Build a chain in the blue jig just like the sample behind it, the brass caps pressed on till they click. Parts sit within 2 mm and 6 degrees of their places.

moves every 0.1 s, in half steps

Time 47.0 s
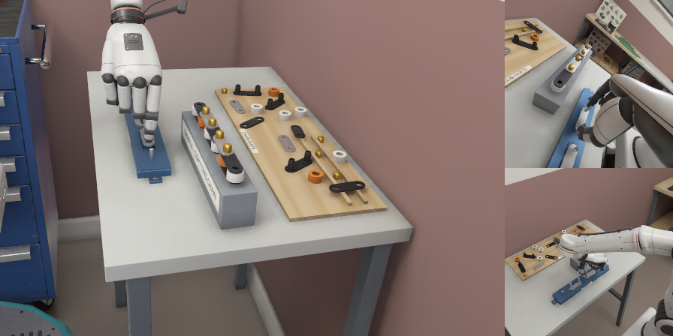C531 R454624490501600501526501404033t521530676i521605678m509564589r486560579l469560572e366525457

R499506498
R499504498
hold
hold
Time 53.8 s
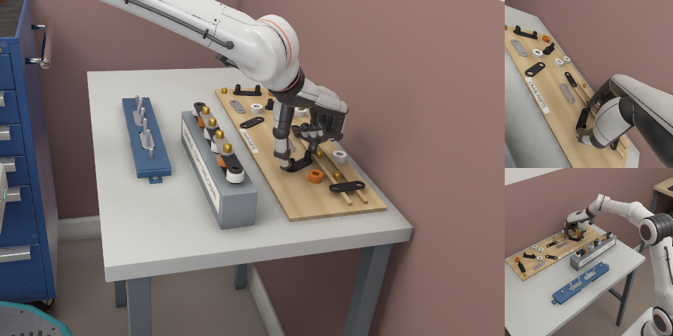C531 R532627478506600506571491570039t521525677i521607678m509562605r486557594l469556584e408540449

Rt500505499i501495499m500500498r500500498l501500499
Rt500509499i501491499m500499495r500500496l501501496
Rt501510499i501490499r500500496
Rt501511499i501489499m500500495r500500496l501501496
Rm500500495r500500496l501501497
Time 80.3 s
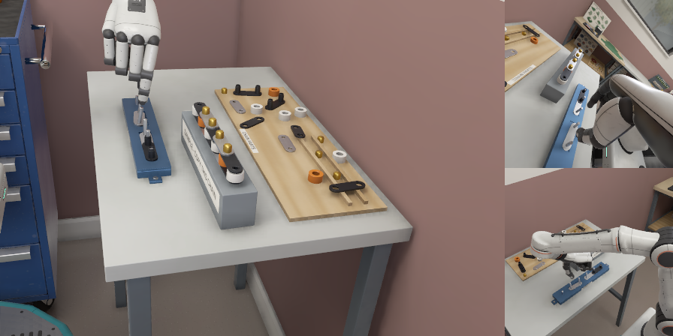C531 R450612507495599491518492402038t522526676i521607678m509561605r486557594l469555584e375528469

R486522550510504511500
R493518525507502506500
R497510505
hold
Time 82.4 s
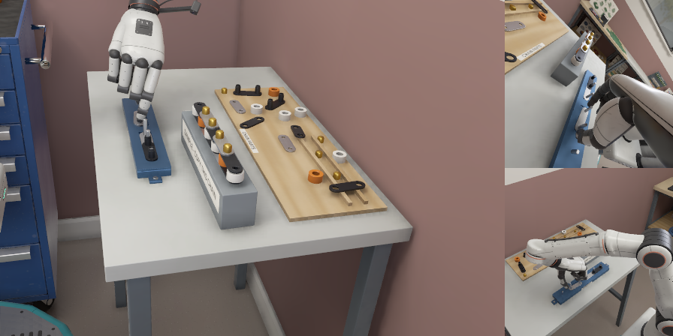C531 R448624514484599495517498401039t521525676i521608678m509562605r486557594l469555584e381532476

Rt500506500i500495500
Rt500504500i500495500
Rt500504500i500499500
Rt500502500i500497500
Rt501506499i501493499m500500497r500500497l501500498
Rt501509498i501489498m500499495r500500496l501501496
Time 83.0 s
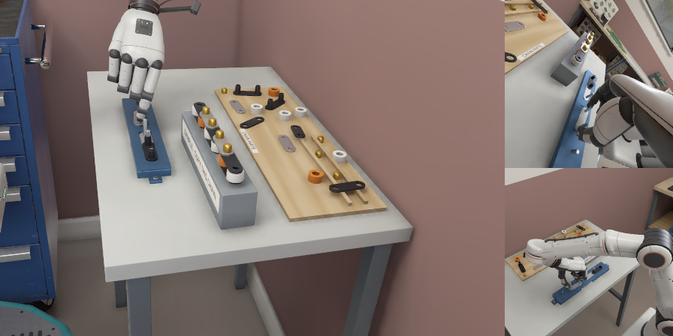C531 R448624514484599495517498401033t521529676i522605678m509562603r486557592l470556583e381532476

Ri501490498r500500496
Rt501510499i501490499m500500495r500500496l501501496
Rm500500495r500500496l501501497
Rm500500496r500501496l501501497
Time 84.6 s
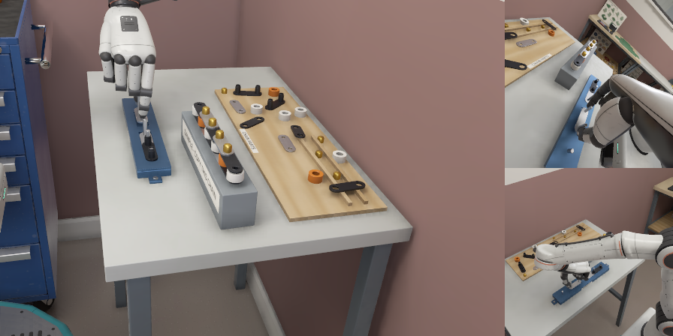C531 R447622514499600500528500404034t521529676i522604678m509564589r486561579l469560572e372527468

R501500498502500499500
R499500498503500497500
R497502497
R497506497501500498500
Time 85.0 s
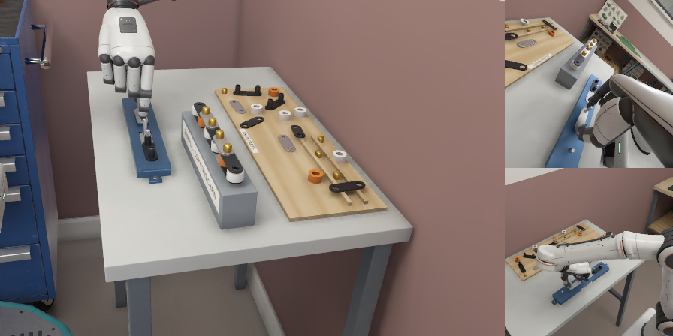C531 R447623514501600501528501404034t521529676i522604678m509564589r486561579l469560572e371527467

R499508498
R501508498
R501506498
hold
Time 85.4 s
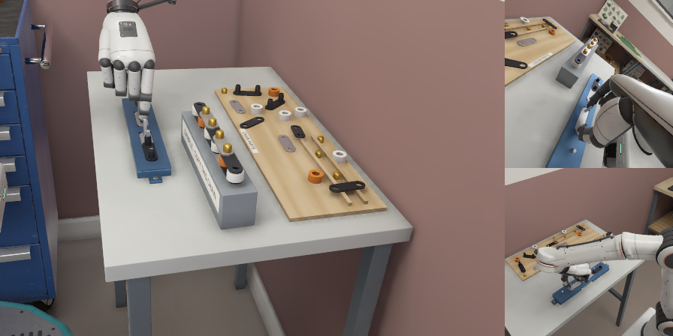C531 R447625514501600501528501404034t521529676i522604678m509564589r486561579l469560572e371527467

hold
R499500498t501508499i501493499
Rt500503500i500498500
Rt500499500i500501500
Rt500499500i500501500
Rt500498500i500502500
Rt500498500i500502500
Rt500495500i500504500m500499503r500499502l500499502
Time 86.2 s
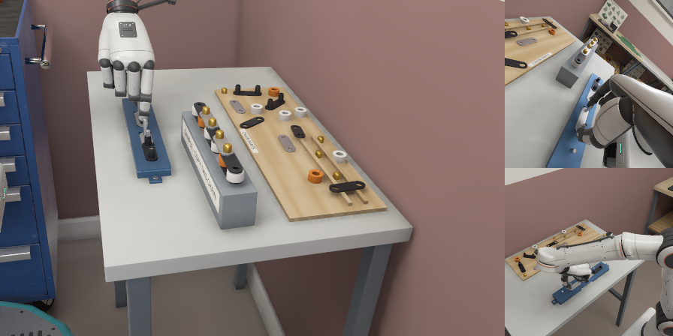C531 R447625514501600501528501404038t521526676i522607678m509564589r486561579l469560572e371527467

Rm500499508r500500505
Ri500503500m500499508r500499506l501497507
Rm500500509r500499504l501498504
R501496498m500499508r500495506l501498507
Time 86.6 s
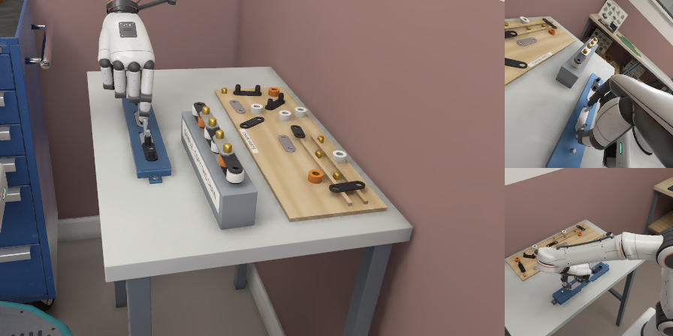C531 R447625514501600501528501404043t521522676i522611678m509563598r486560586l469557578e371527467

R501490498m500499506r500497505l501499506
R501484498m500500503r500499506l501499505
R510476501500498500500m500500502r500500503
R525470507500494500500r500500502l500500501
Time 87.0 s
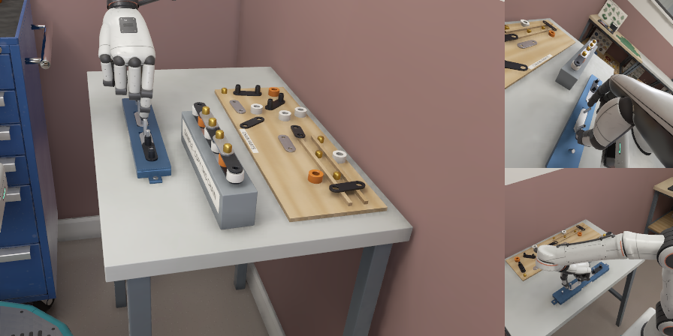C531 R448622514501600501528501404043t521522676i522611678m509562605r486557592l470555584e371527467

R551474518500488500500
R575484529500482500500
R598498537499478502500r500500501
R611508542500474500500
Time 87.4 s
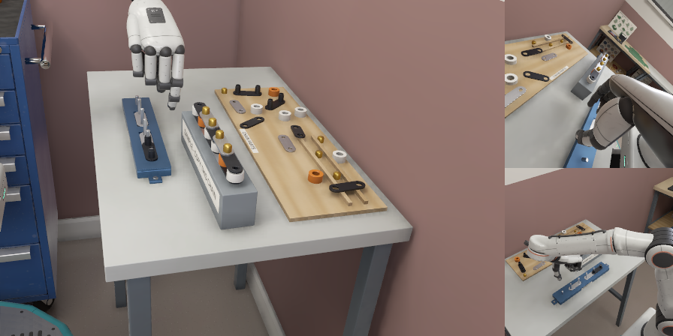C531 R464618520500600501540501408043t521522676i522611678m509562606r486557593l470555584e379530474

R617514544501472498500
R617512544501472496500
R619512544501472496500
R617510544503472497500
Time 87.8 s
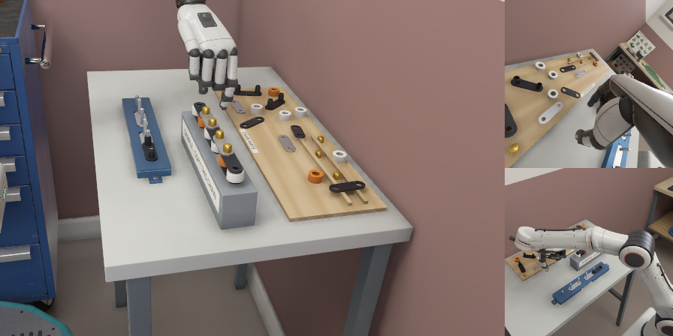C531 R489621530498600499558500418043t521522676i522611678m509562606r486557594l470555584e393540484

R607510539503474497500
R593508533503478497500
R568506525503484495500
R541502515503490495500
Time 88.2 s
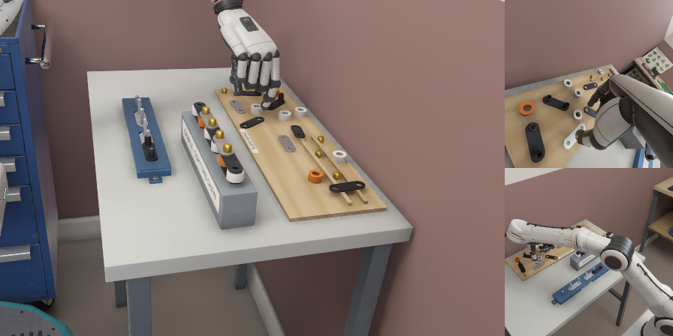C531 R509624538498600499570501429043t521522676i522611678m509562606r486557594l470555584e405551491

R518498509
R506498502501498496500
hold
hold
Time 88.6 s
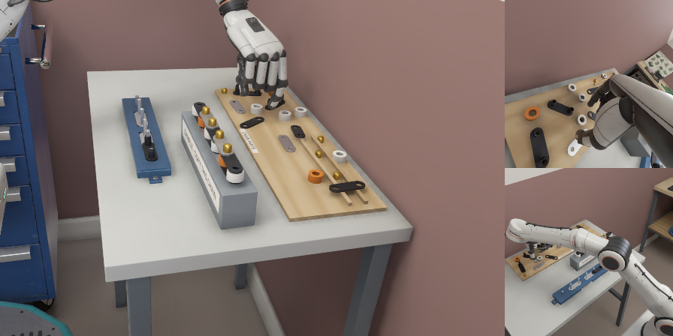C531 R512624539500600499572500430043t521522676i522611678m509562606r486557594l470555584e406553492

hold
hold
R496498499t500506500i500495500
R496500499t500512500i500489500
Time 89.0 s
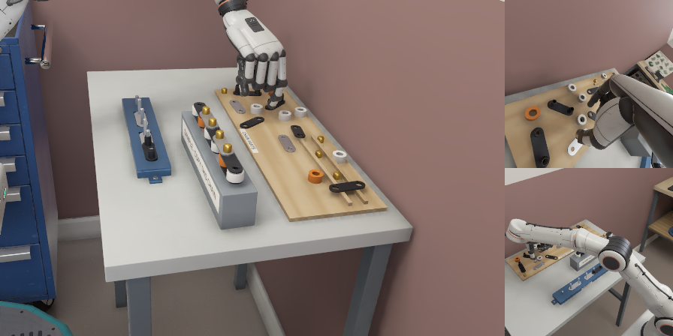C531 R512624539500600500572500430041t521523676i522610678m509562606r486557594l470555584e406552491

Rt500512500i500488500
R499500498t500501500i500499500
R499500498t500504499i500496499m500500498r500500498l500500499
R499502498t500503500i500496500m499500500r499500500l501500500
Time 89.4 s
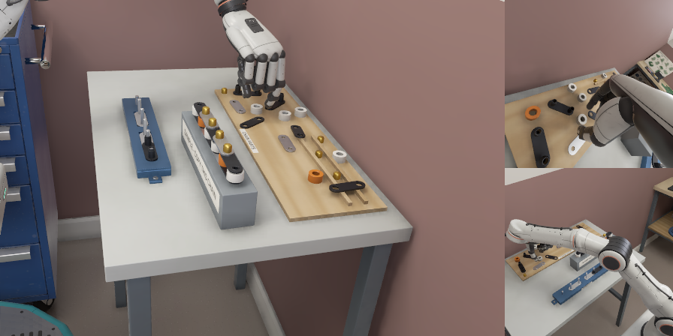C531 R512624539500600500572500430026t521534676i522600678m509562604r486557593l470555584e406552492

R499504498t500503500i500496500
R498506499t500498500i499501500m500500501r500500501l500500501
R498512499t500503499i500497499m500500499r500501499l500500499
R499518498t500501500i499498500m500500501r500501500l500500501
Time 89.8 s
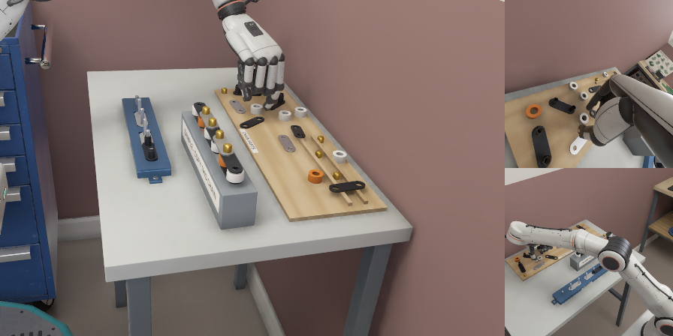C531 R511627539500600500572500430022t521536676i522597677m509561605r486557593l470555584e406553492

R499518498i500499500m500501500l501500500
R499510498t500504500i500496500m500500498r500500498l501500498
R499504498t500500501i500499500m500500501r500499500l501500500
Rt500501500i500499500m500500501
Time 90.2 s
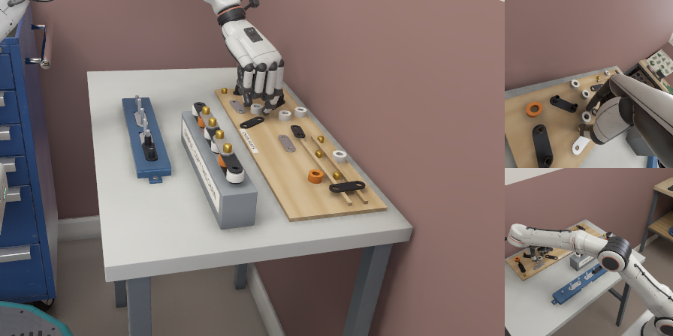C531 R511630539500600500572500430020t521537677i522596678m509561605r486557593l470555584e406553492

Rt500499500i500501500l500500501
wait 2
Ri499500500
Rt500504500i499497500
hold
Ri500496500
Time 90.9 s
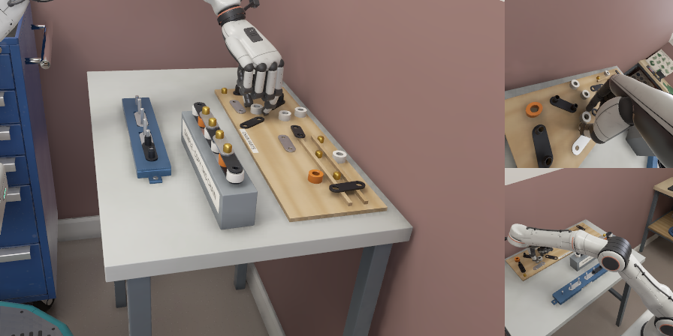C531 R511629539500600500572500430016t522541676i521594678m509562605r486557593l470555584e406553492

Rt500503500i500496500
Rt500503500i500496500
Rt500503500i500495500
Rt499503500i500495500
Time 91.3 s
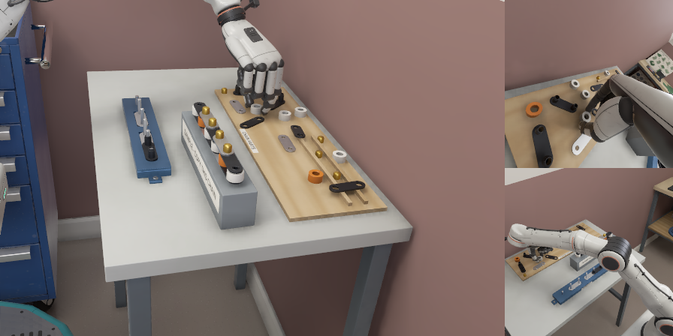C531 R512629539500600500572500430012t522543676i522590678m509562605r486557593l470555584e406553492

Rt500501500i500498500
Rt501505499i501495498m500500498r500501498l500501498
Rt501509497i501492497m500499495r500500496l501500496
Ri501492497m500500495r500500496l501501496
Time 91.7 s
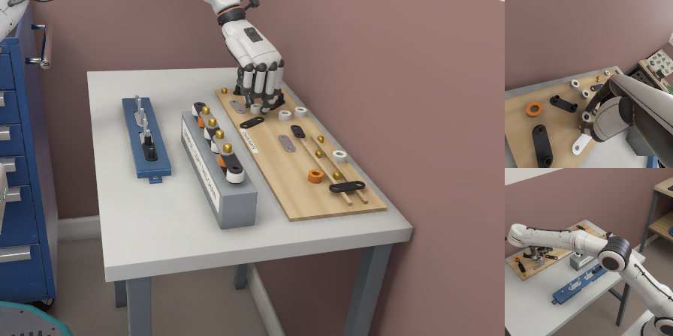C531 R511629539500600500572500430010t522544676i522589678m509561602r486557590l470556581e406553492

Rt501510498i501491498m500500495r500500496l501501496
Rm500500495r500500496l501501496
Rm500500496r500501496
Rm500500496r500501496l500501497
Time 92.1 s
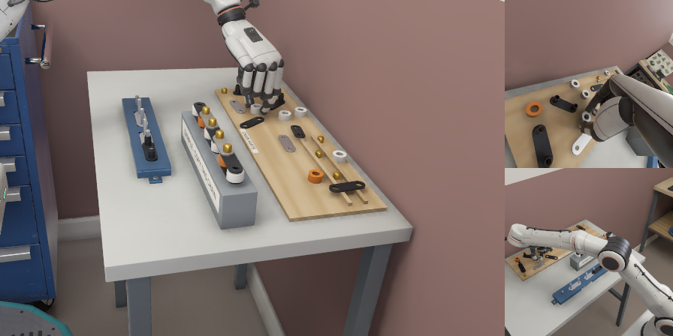C531 R511629539500600500572500430010t522544676i522589678m509562596r486557585l470557577e406553492

R499494498m500500496r500501496l500501497
R499488498m500500496r500501496l500501497
R492474490m500501496l500501497
R483460477r499502498
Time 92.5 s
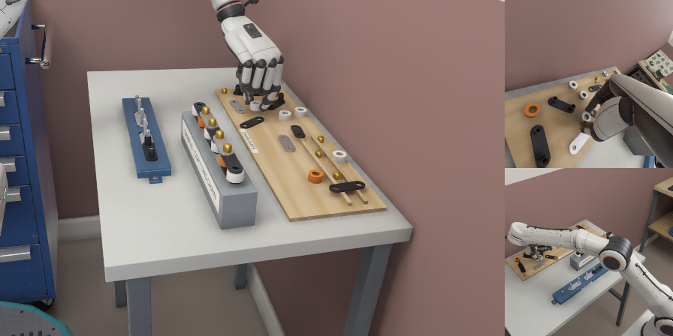C531 R511626538500600500572500430011t522544676i522589678m510563591r486558581l469559573e405552491

R470446459500498500500m500502498l500501499
R455440438500494500500
R441436420500494500500r500502499
R433436411499494502500
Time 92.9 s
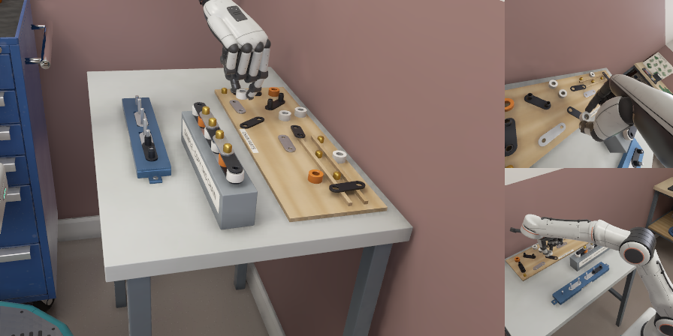C531 R500614524501600500574499433011t522544676i522589678m510564589r486560580l469559572e394538480

R429438410499494502500
R429440408499494502500
R430444407499494502500
R430450407498494501500
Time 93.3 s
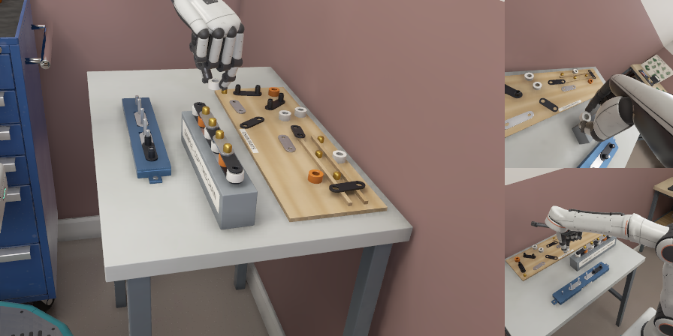C531 R485602505501600501578500437011t522544676i522589678m510564589r486561580l469559572e375527463

R427462404498494501500
R428482406497494503500
R431512409499494504500
R434544414499494502500
